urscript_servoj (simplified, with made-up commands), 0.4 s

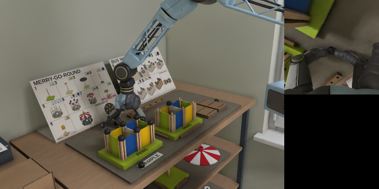R joints -31 66 9 75 -13 40 -8, 711 469 25, 1 0 -100, 61 79 0, 17, tips 0 -23 159, 30 123 158, 0 17 161, -30 122 160. Torso joints 619. Camera -377 848 627, 86 -36 -36, -40 -91 -5
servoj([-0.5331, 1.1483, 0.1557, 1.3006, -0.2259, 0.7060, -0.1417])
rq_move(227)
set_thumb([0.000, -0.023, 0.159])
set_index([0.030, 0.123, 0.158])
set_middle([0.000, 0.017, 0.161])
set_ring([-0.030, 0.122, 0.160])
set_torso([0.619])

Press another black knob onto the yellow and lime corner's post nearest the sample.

servoj([-0.5313, 1.1235, 0.1585, 1.3125, -0.2236, 0.7187, -0.1425])
rq_move(252)
set_thumb([0.000, 0.000, 0.144])
set_index([0.030, 0.110, 0.168])
set_middle([0.000, -0.017, 0.136])
set_ring([-0.030, 0.111, 0.168])
